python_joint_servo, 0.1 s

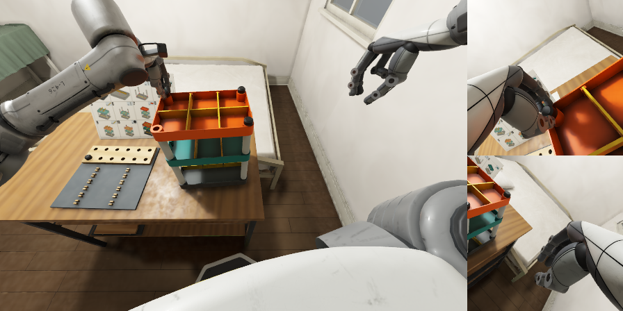R joints 97 130 -72 130 -75 69 -154, 362 -403 421, 1 1 -100, 100 -1 1, 19, tips 16 33 134, 26 68 135, 6 68 136, -10 43 71. L joints 72 39 -49 115 51 -95 65, 655 42 337, 5 -2 -100, -97 22 -5, 16, tips 16 -34 133, 25 -67 135, 6 -66 135, -11 -47 60. Torso joints 694. Base. Head -17 52. Camera 123 -25 627, 59 -18 -78, -30 -95 0
right.servo_j([1.690, 2.264, -1.261, 2.270, -1.313, 1.209, -2.682])
right.gripper.move(0.019)
right.move_thumb(0.016, 0.033, 0.134)
right.move_index(0.026, 0.068, 0.135)
right.move_middle(0.006, 0.068, 0.136)
right.move_ring(-0.010, 0.043, 0.071)
left.servo_j([1.253, 0.685, -0.853, 2.010, 0.883, -1.661, 1.135])
left.gripper.move(0.016)
left.move_thumb(0.016, -0.034, 0.133)
left.move_index(0.025, -0.067, 0.135)
left.move_middle(0.006, -0.066, 0.135)
left.move_ring(-0.011, -0.047, 0.060)
torso.move(0.694)
base.move(0.000, 0.000, 0.000)
head.move(-0.301, 0.901)

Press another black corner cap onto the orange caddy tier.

right.servo_j([1.688, 2.255, -1.260, 2.264, -1.315, 1.211, -2.679])
left.servo_j([1.240, 0.680, -0.865, 2.003, 0.878, -1.653, 1.131])
left.gripper.move(0.001)
left.move_thumb(0.020, -0.071, 0.116)
left.move_index(0.022, -0.047, 0.127)
left.move_middle(0.006, -0.048, 0.126)
torso.move(0.693)
